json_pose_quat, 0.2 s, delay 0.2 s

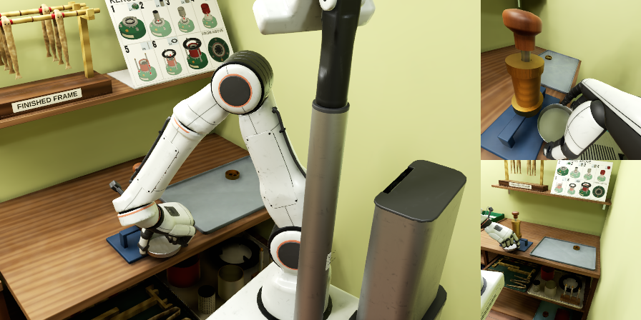R 501 -9 51, 36 -8 -93, -19 -98 1, 70, tips 22 4 176, 21 126 178, 9 64 89, -15 61 79, -31 60 72. Base. Camera -371 759 923, 54 -69 -47, -78 -62 2
{"arm": {"position": [0.501, -0.009, 0.051], "rotation": [0.024, 0.978, -0.092, 0.187], "gripper": 0.070, "thumb": [0.022, 0.004, 0.176], "index": [0.021, 0.126, 0.178], "middle": [0.009, 0.064, 0.089], "ring": [-0.015, 0.061, 0.079], "little": [-0.031, 0.060, 0.072]}, "base": [0.000, 0.000, 0.000]}

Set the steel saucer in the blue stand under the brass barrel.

{"arm": {"position": [0.514, -0.012, 0.050], "rotation": [0.024, 0.978, -0.094, 0.186], "gripper": 0.055, "thumb": [0.022, 0.015, 0.177], "index": [0.022, 0.115, 0.179], "ring": [-0.014, 0.061, 0.080]}}
